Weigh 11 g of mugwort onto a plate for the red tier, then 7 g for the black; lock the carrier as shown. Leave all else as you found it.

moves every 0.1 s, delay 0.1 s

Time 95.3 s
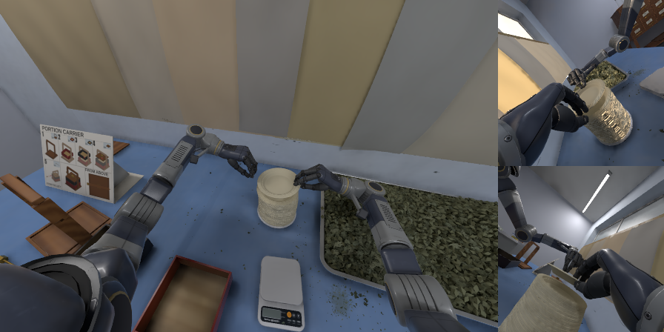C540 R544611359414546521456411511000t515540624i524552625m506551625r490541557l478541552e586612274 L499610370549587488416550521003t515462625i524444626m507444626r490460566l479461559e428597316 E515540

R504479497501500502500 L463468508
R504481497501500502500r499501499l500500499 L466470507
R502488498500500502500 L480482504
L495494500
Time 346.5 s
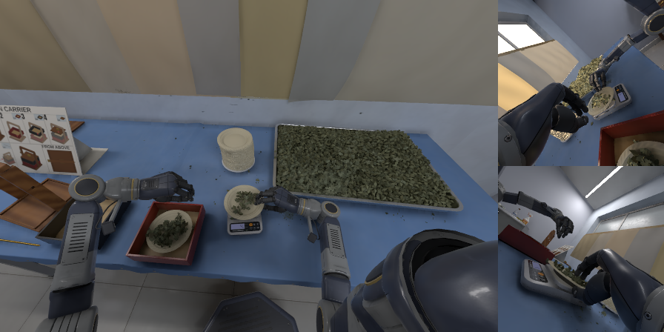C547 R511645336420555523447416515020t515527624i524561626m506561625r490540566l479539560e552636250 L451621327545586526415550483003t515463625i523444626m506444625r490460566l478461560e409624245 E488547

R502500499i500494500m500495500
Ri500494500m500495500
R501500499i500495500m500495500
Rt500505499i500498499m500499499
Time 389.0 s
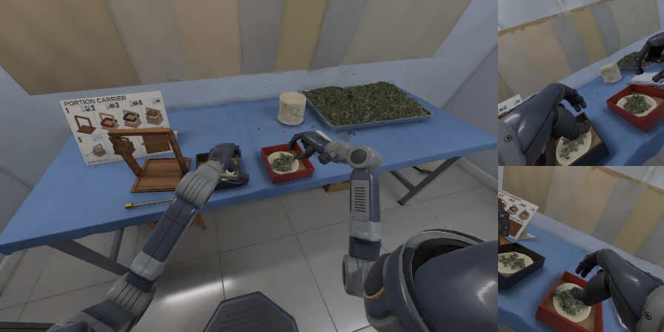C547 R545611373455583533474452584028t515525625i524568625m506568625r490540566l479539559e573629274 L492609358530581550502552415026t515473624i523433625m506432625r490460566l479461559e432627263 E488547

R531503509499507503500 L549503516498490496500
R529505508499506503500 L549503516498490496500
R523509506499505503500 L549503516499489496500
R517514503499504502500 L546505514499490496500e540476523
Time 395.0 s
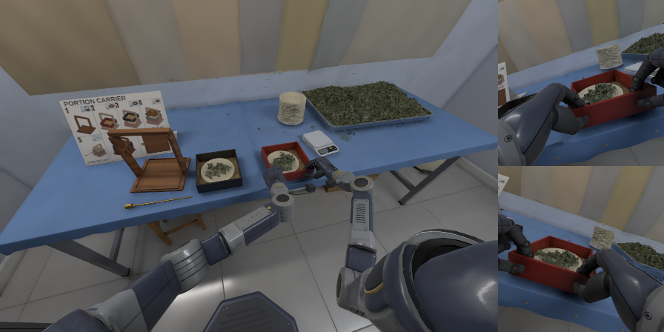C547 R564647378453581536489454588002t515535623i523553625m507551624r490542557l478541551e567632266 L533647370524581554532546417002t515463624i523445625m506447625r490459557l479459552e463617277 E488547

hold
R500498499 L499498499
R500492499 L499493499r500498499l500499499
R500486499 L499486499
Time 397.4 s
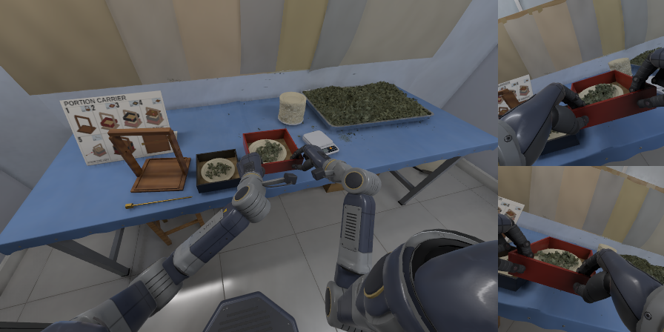C547 R539615360455581538492454588002t515535623i523553625m505551624r490543556l478542550e559635259 L508615353526581553529546416002t515463624i523445625m506447625r490457556l478458551e446625269 E488547

R460499476501502500500 L459499479500502500500
R460498477 L459498479
R460498477501501500500 L459498479501501500500
R461499477500502500500 L460499479501502500500
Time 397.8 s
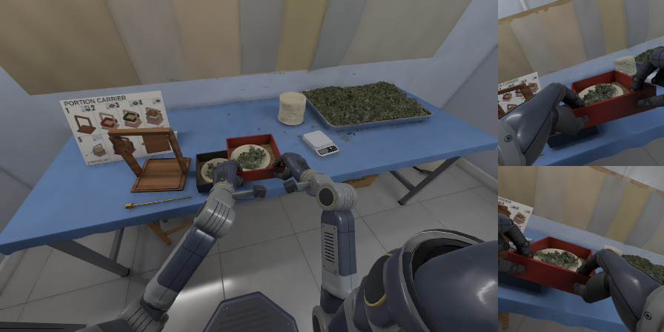C547 R521615350456581540495454588003t515535623i523553625m507551624r490543556l478542550e550636249 L490615344528581552527546415002t515463624i523445625m506447625r490457556l478458551e440633251 E488547

R461499477 L460499480500502500500t501479492
R461499477501502501500e490496477 L460499480
R461499477e492496479 L460499480501501501500
R461499478501502500500e499497487 L460499479501502501500
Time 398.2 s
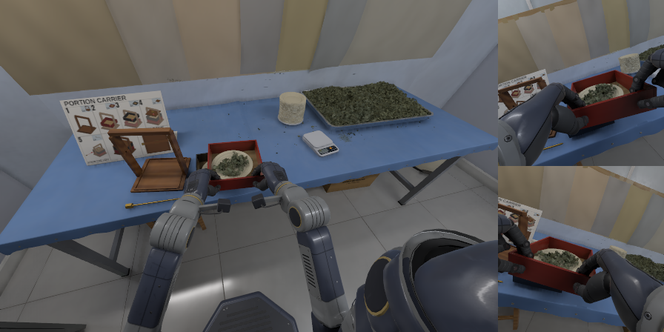C547 R504615340456580541498454589003t515535623i523553625m507551624r490543556l478542550e545634238 L472615335529581552525546415002t515463624i523445625m506447625r490457556l478458551e443636231 E488547

R461499479e503499496 L460499480500502500500
R462500480500502500500i499491496m498489494 L460500483500502500500
R462500483e520506534 L461500485
R466501488e534506566 L466500489501501501500
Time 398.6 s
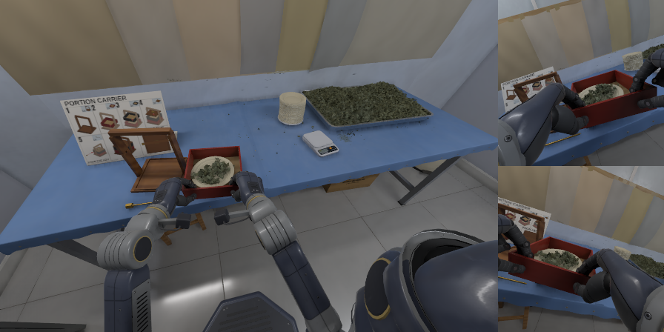C547 R486615331457580541500454589002t515534623i524552625m509551624r490543556l478542550e547634237 L454615327530581551522546414002t515463624i523445625m506447625r490457556l478458551e452635219 E488547

R473501491501501500500t499519493i498493497e530499579 L472500492
R475501493e512492569 L474501493500501500500
R469500493500501500500e492489560 L468501494500501500500
R462500492e477487550 L461501494500501500500
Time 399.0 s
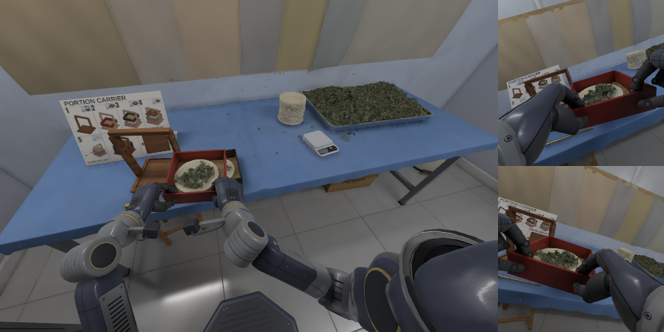C547 R472616327458580543501454589003t516534624i525553625m509551624r490543556l478542550e557634266 L441615324531581550520546414002t515463624i523445625m506447625r490457556l478458551e454635219 E488547

R458500493500501500500 L458501494
R458501493 L458501495500501500500
R459501493501501500500m496489493 L458501495
R459501493 L459501495501501500500
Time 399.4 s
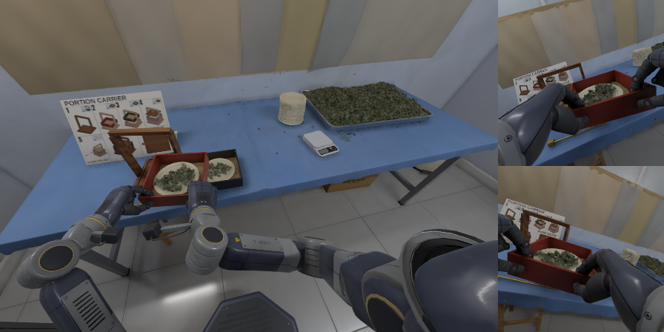C547 R454617325459581543503454589003t515534624i525553625m508551624r490543556l478542550e545628286 L422616322532581550519546413002t515463624i523445625m506447625r490457556l478458551e450636227 E488547

R460501493500501500500 L459501495501501500500
R460502494t501519493m503491494e464482511 L458502495
R461502494501501500500e464482508 L458502495500501500500
R461502494501501500500e465483502 L459501495
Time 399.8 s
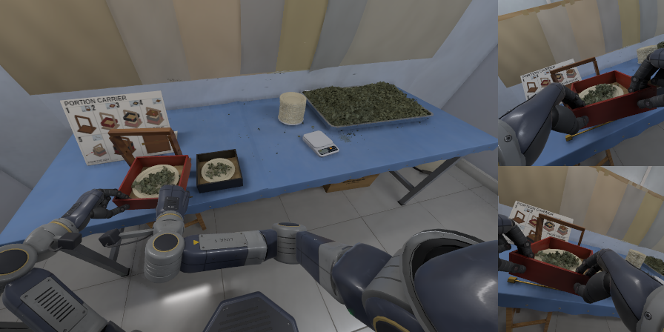C547 R435618322460581544504454589003t514535623i525553625m503551624r490543556l478542550e528620293 L404618320533580549518546413002t515463624i523445625m506447625r490457556l478458551e440635235 E488547

R465504496e469484498 L463503497
R470506500500501500500e476486497 L469506501501500501500
R482512508e488493499 L481511508
R494518515 L492516514
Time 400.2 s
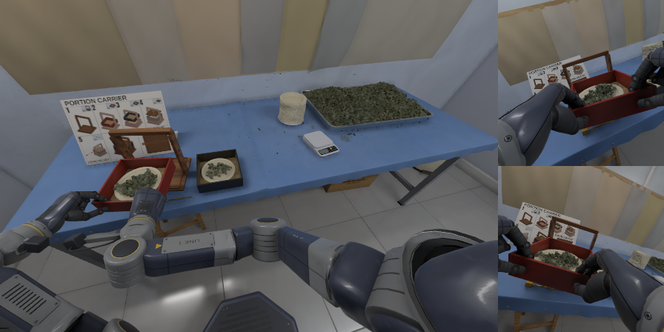C547 R420620322461581545506454589003t514535623i525553625m504551624r490543556l478542550e514613292 L388620320533580549517546413002t515463624i523445625m506447625r490457556l478458551e430633240 E488547

R501519516t500518494i497491497m501489494 L499517515
R502515513 L501513512
R502509507 L501506506
L501501501
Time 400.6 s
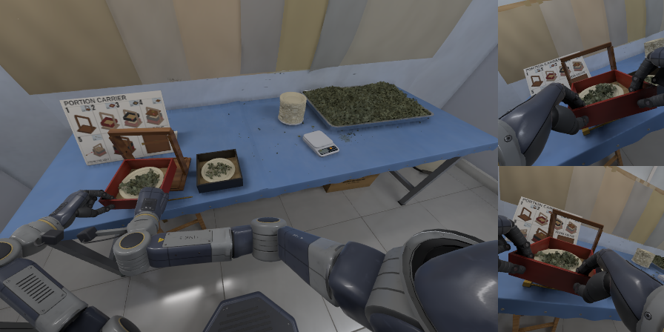C547 R419627328461581544506454589003t514534624i524553625m509551624r490543556l478542550e514613292 L387627325533581549516546413002t515463624i523445625m506447625r490457556l478458551e429633241 E488547

hold
hold
Rt501519493m496489492
hold
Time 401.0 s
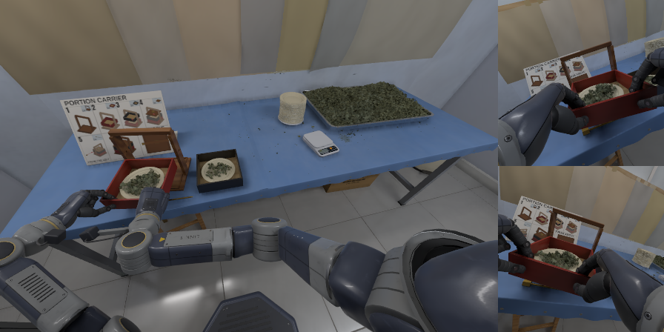C547 R419628328461581544506454589003t514534624i524553625m509551624r490543556l478542550e514613292 L387628326533581549517546413002t515463624i523445625m506447625r490457556l478458551e430633241 E488547

hold
R502499502 L501498501
R502499504 L501499503
R502500505500499501500 L501499505500499500500
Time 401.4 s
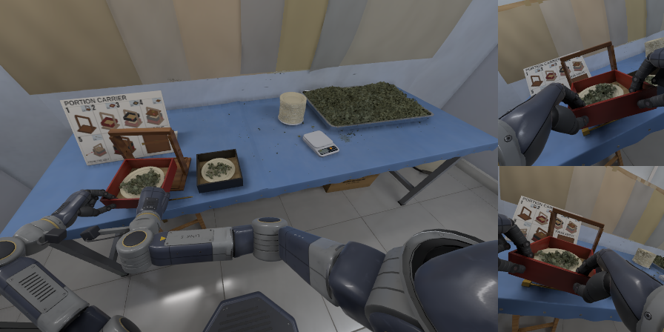C547 R419628329461581544505454589003t515534624i524553625m508551624r490543556l478542550e514613293 L387628327533581549517546413002t515463624i523445625m506447625r490457556l478458551e430633241 E488547

R502500506 L501499505
R502499508 L501499506i499510496m499512493
R502499509 L501499508500500501500
R502499509t502519493m497488492 L501498510
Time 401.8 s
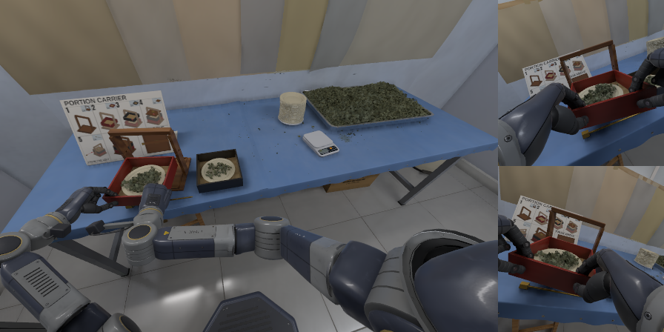C547 R419628332460581543505455589003t515534624i524553625m508551624r490543556l478542550e516613293 L387628329533581549517546413002t515463624i524445625m504447625r490457556l478458551e429633242 E488547

R501499510 L499497511
R501498513 L499498513501499500500
R502499517m502490495 L499498516e491496505
R502498523 L499497521
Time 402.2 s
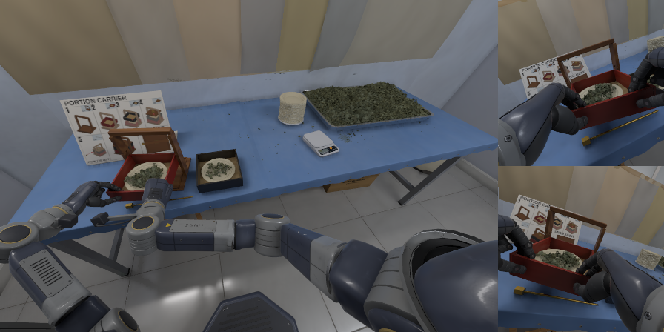C547 R418628338460581543504455589002t514534624i524553625m502550623r490543556l478542550e516613295 L387628335533581548516545412002t514464624i524446625m503447625r490457556l478458551e427632244 E488547

R501498527 L498498525
R501499528 L498498528
R501499528 L499498528
R502498527e499490510 L499497527
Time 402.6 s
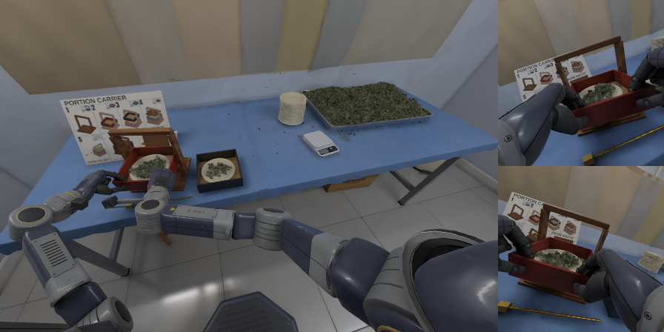C547 R418628349460581543505455589003t515534624i524553625m504551624r490543556l478542550e516610297 L386628347533581548516545412002t514464624i524446625m503447625r490457556l478458551e422629248 E488547

R502498525 L499497525
R501500519 L499499519
R502503512 L499502511
R502508505t501519493m501489493 L500507504
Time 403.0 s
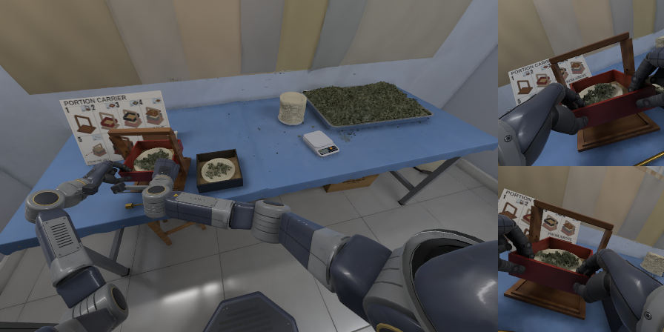C547 R417629359460581543505455589003t515534624i524553625m504551624r490543556l478542550e515606300 L386629357533581548516545412002t514464624i524446625m503447625r490457556l478458551e419626254 E488547

R502514501 L500513500
R502517499 L500516499t503478491i497511495m502512493
R502517499 L500516499
R503517499 L500516499
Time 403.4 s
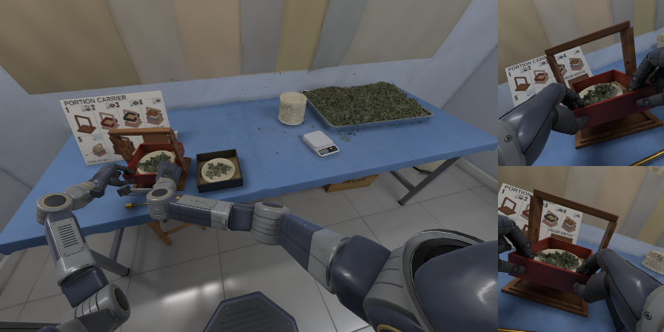C547 R417635361460581543505455589003t515534624i524553625m504551624r490543556l478542550e515607300 L386635358532581548516546412002t514464624i524446625m503447625r490457556l478458551e420626254 E488547

R502515498 L500515498
R502509499 L500508498
R502502499 L500501498
hold
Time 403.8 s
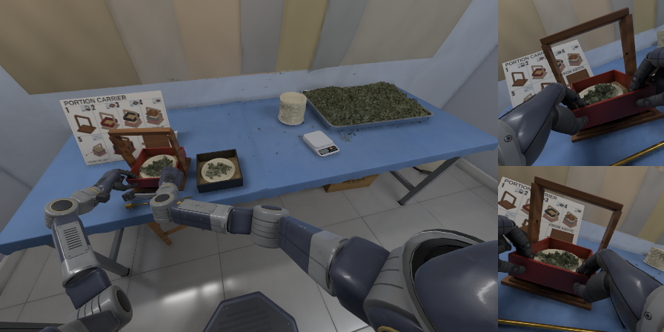C547 R417641361460581543505455589003t515534624i524553625m504551624r490543556l478542550e514608298 L386641358532581548517546413002t514464624i524446625m503447625r490457556l478458551e421627254 E488547

hold
R502502499 L500500499
R502504499501501501500 L500502499501500501500
R502505498t500518493 L500503499
R502505498 L500503498
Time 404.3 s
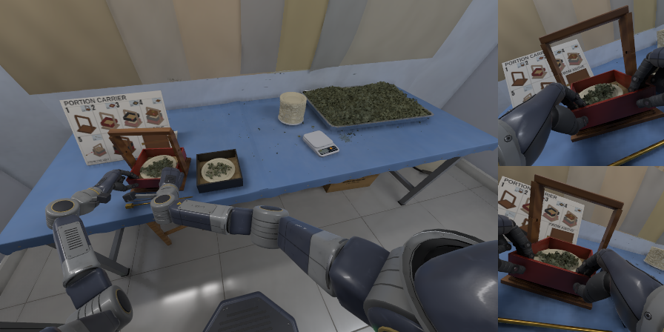C547 R417642361460580544505454589003t515534624i524553625m504551624r490543556l478542550e514608298 L386642358532581549516546413002t514464624i524446625m503447625r490457556l478458551e421627253 E488547

R503506499 L500504498
R503506499 L500504498
hold
L500500498t504478492i496512495m502513493
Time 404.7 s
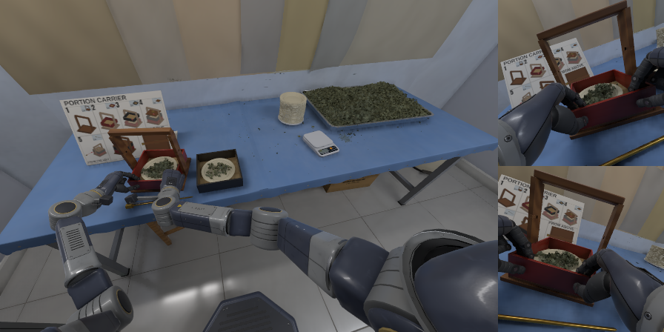C547 R417644361459580544506454589003t515534623i524553625m504551624r490543556l478542550e514609297 L386644358532581549516546413002t514463624i524446625m503447625r490457556l478458551e421627253 E488547

R502502499
hold
Rt500514496i498493497m501491495 L502500499t501484494i499509496m498508495
Rt500505499i499498499m500497498 L502500499500500500500t500494498i500503499m498503498
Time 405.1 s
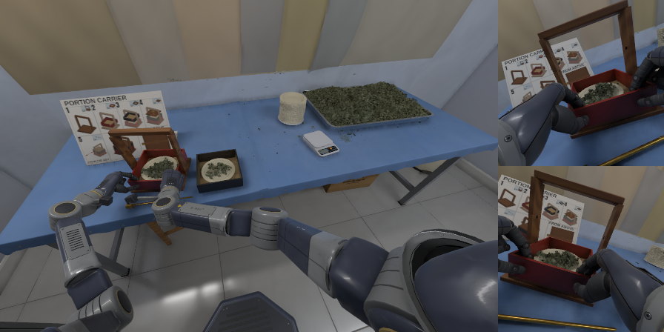C547 R417644361459580544506454589002t515535623i524553625m504551624r490543556l478542550e514609297 L385644358532581549516546413002t516463624i522445625m509447625r490457556l478458551e421627254 E488547

Rt500499500i500501500m500501500 Lt499501500i500499500m499500500
Rt500498500i500502500m498502500 Lt499503500i500498500m499499500
Rt500497500i500503500m499503500 Lt499504500i500497500m500498500
Rt500496500i500504500m499504500 Lt500504500i500497500m500497499
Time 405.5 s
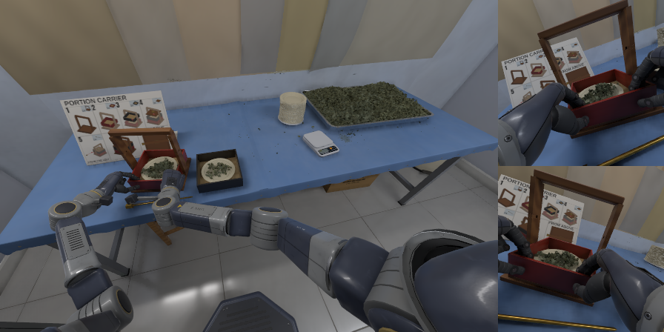C547 R417645361459580544506454589006t515533624i524555626m505553624r490543556l478542550e514609297 L385644358532581549516546413006t516465624i523443625m507445626r490457556l478458551e421627254 E488547

Rt500491500i500512500m500513501r500498504l500499503 Lt500509500i500490500m500487499r500502504l501502503
Rt500494501m501516501r500499503 Lt500507500i500492500m499489500r500501503l501503504
Rt500498501m501515501r500498507l501498506 Lr500502507l500501504
Rm502504500r500499504l501499503 Lt500501500r500500504l500501502
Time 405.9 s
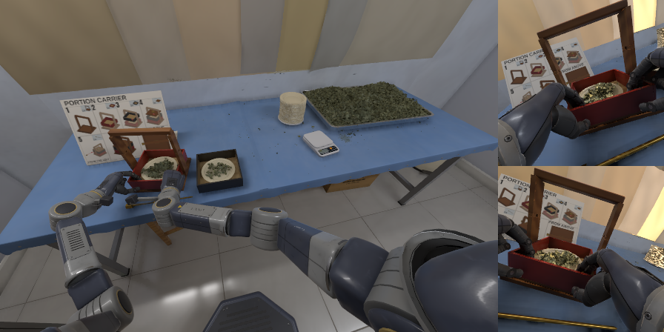C547 R418645361460580544506454589025t515525624i524565625m504565625r490542558l478541553e514609297 L386645358532581549516546413023t515473624i523435625m507434625r490459559l479460553e421627253 E488547

Rm501498500 Li501499500r500500504l500500502
Rm501496500r500500502l500500502 Lr500500502
Lr500500502l500500502
Rr500500502 Lr500500502
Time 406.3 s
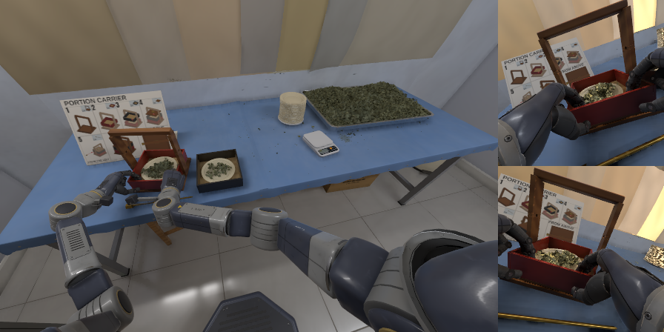C547 R418645361460580544506454589027t515526625i524567625m506568625r490541563l478539557e514609297 L386645358532581549516546413026t515474624i524433625m506433626r490459564l478460556e421627253 E488547

Rr500500502l500500502 Ll500500502
Rr500500502 Lr500501501
Rl501500501 Ll501500501
R502499499 L502498499l501500501
R503500499 L503498499
Ll500501501
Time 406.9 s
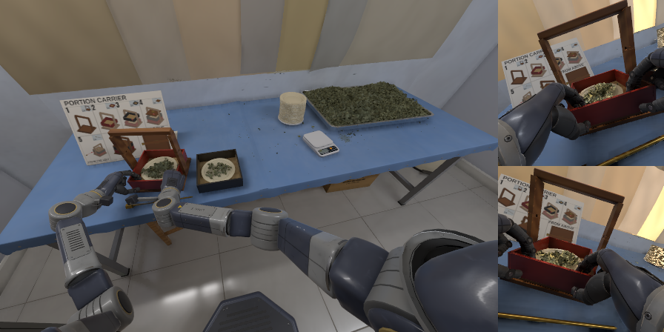C547 R418645360459580544506454589026t515526625i524567625m506567625r490541566l479539559e514609297 L386644358532581549516546413026t515474624i524433625m506433626r490460566l479460559e422627253 E488547

hold
hold
R501489499 L501490499
R501480499 L501481499
R502476496 L501477496
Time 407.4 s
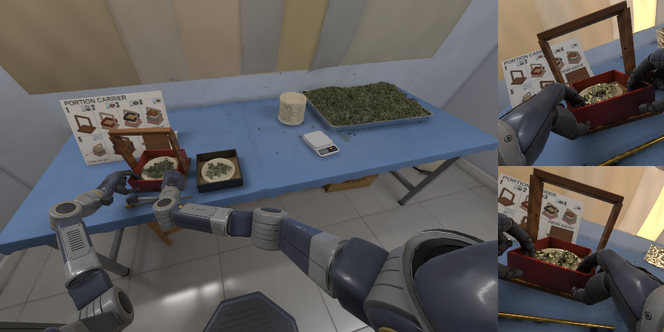C547 R418644360460580544506454589026t515526625i524567625m506567625r490541566l479539559e515609297 L386643358532581549516546413026t515474624i524433625m506433626r490460566l478461560e422627253 E488547

R502476491 L502476490
R502476480e503500502 L502475479
R502475468e503502500 L502475469
R502474459 L503474460
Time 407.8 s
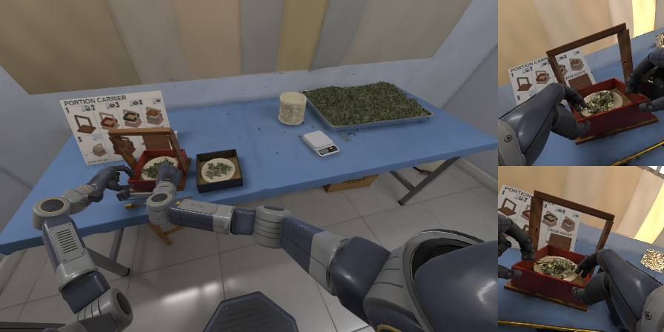C547 R418633356459580544506454589026t515526625i524567625m506567625r490541566l479539559e516609298 L386633353531581549516546413026t515474624i524433625m506432626r490460566l478461560e422628251 E488547

R503476458 L503475458
R502485473 L502485473
L502495492
R501500500 L501500500
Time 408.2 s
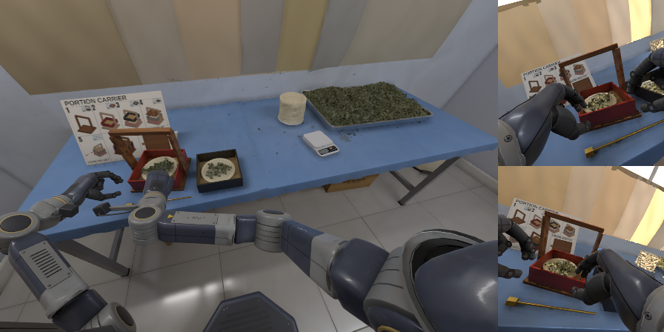C547 R419624341459580544506454588026t515526625i524567625m506567625r490541566l479539559e516611297 L387623339531581549516547413026t515474624i524433625m506432626r490460566l478461560e424630247 E488547

hold
R505499500t500499500i500501500m500501500 L505499500t500501500i500499500m500499500
R523499506500498501500 L524499504500499500500
R543500513500497500500 L544500509500498500500
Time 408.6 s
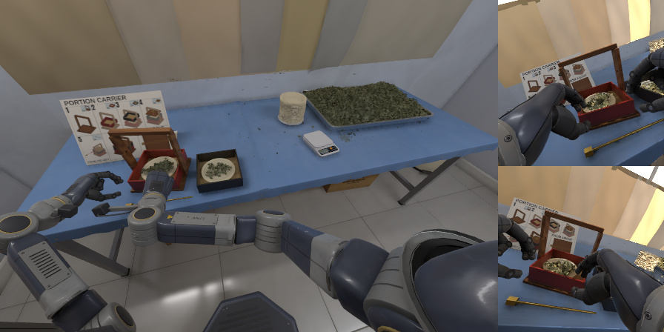C547 R420624341460580544506454589027t515526625i524568625m506568625r490541566l479539559e517611297 L388623338532581549516546413026t515474624i524432625m506432626r490460566l478461560e425630246 E488547

R553501516500497500500e550521500 L554501512500497500500
R554501515500497500500e550519495 L554501512500497499500
R552501515500497500500 L553501512501497499500
R551501515500497500500 L552501511501497500500
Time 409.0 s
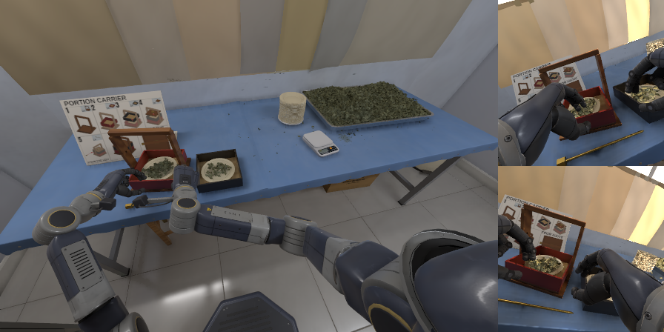C547 R440624347457580542502454589028t515525625i524568625m506568625r490541566l479539559e537621296 L408624344530581550520546413028t515475624i524432625m506432626r490460566l478461560e435634241 E488547

R551502515500496500500 L552502511500497500500
R552502516500496500500e537513474 L553502511500497499500
R552501516500497499500e533510473 L553501511500497499500
R552501515500497499500e526509471 L552501512501497500500
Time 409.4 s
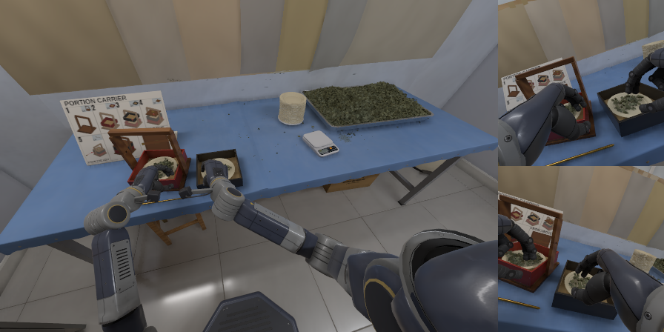C547 R463625355455580539497454589028t515525625i524568625m506568625r490541566l479539559e555628285 L432625349529581551524546414028t515475624i524432625m506432626r490460566l478461560e441635236 E488547

R547504514500497500500e521507472 L547505511501497500500
R540508513e516505476 L540510510500497499500
R525518511500499500500 L524518508
R510526507 L509525506
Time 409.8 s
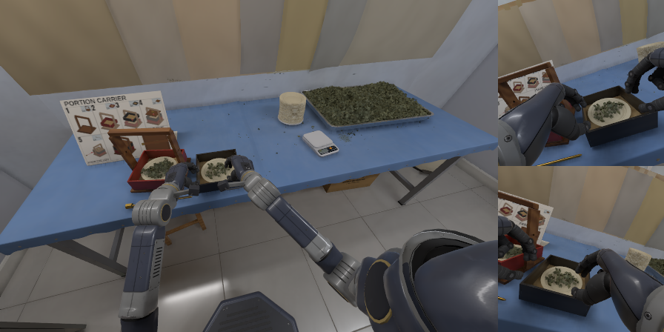C547 R483627361454580538493454589028t515525625i524568625m506568625r490541566l479539559e564631273 L452628355527581553529546416028t515475624i524432625m506432626r490460566l478461560e442635236 E488547

R502518503 L501518502
L500505500
R501500499
hold
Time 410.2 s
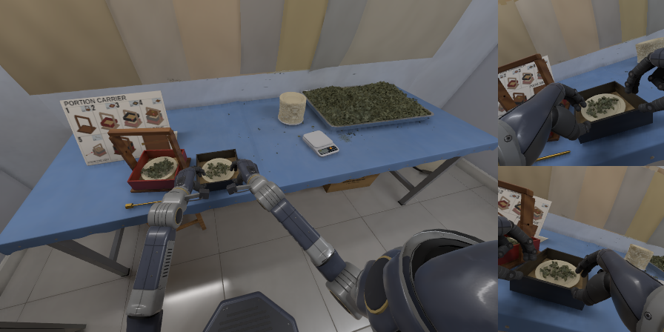C547 R486635363453580537492454589028t515525625i524568625m506568625r490541566l479539559e565633268 L455635356527581553529546416028t515475624i524432625m506432626r490460566l478461560e443636235 E488547

hold
hold
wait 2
R499500499 L499500499
hold
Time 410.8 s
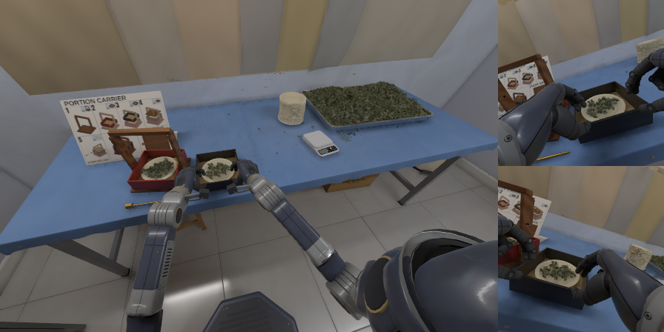C547 R486635363453580537492454589028t515525625i524568625m506568625r490541566l479539559e564633268 L455635357527580553529546416028t515475624i524432625m506432626r490460566l478461560e443636235 E488547

hold
L500499499
hold
R501500500 L500500499
R500505500 L500505500
R500511500501500499500 L499511500
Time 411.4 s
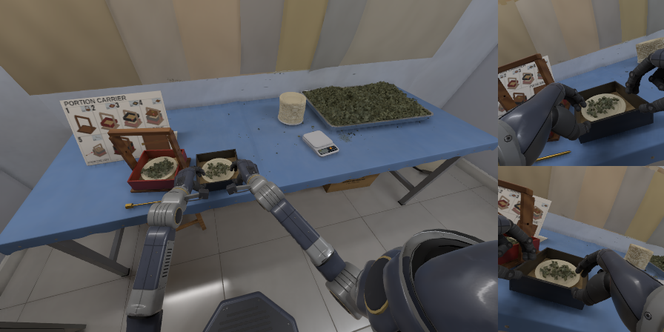C547 R486635364453580537492454589028t515525625i524568625m506568625r490541566l479539559e564633268 L454635357527580553529546416028t515475624i524432625m506432626r490460566l478461560e443636235 E488547

R500513500 L499514500
R500513501 L499514501501499501500
R500514501 L500513501
R500513501 L500513500
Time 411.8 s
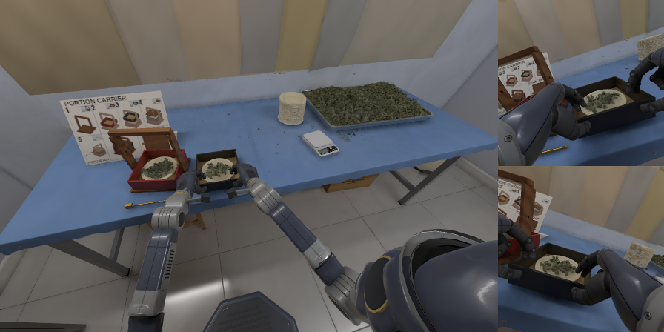C547 R485641364454580538492454588028t515525625i524568625m506568625r490541566l479539559e563633266 L454641357526580554529546416028t515475624i524432625m506432626r490460566l478461560e444636233 E488547

R500513500 L500514500
R500513500 L499512501
R500507500 L500507500
L500502499
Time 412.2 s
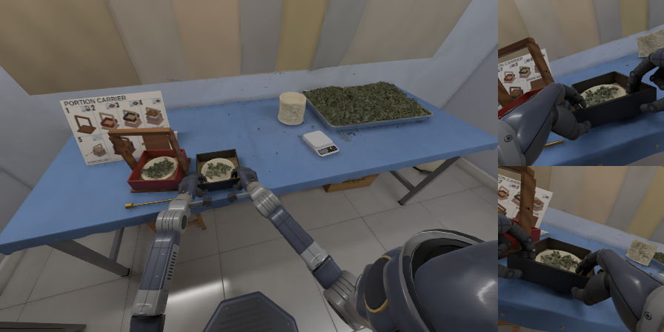C547 R485647365454580538492454588028t515525625i524568625m506568625r490541566l479539559e562634264 L454647358526580554529547417028t515475624i524432625m506432626r490460566l478461560e444636232 E488547

hold
hold
Rt500506500i500495500m500496500 Lt500496500i500504500m500505500
Rt500507500m500495500 Lt500495500i500505500m500506500
Ri500494500m500495500 Li500505500m500506500
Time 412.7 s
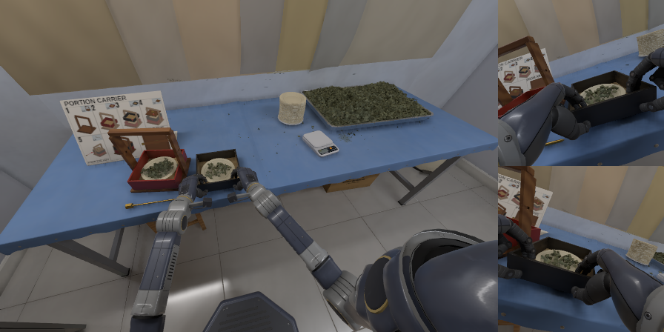C547 R485647365454580538492454588023t515528625i524566626m506566625r490541566l479539559e562634264 L454647358526580554529547417024t515473624i524434625m506434626r490460566l478461560e444636232 E488547

Rt500506500i500494500m500495500 Lt500496500i500505500m500506500
Rt500506500i500494500m500495500 Lt500496500i500505500m500506500
Rt500501499i500494500m500495500 Lt500496500i500505500m500506500
Rt500499499i500494500m500495500 Lt500496500i500505500m500506499
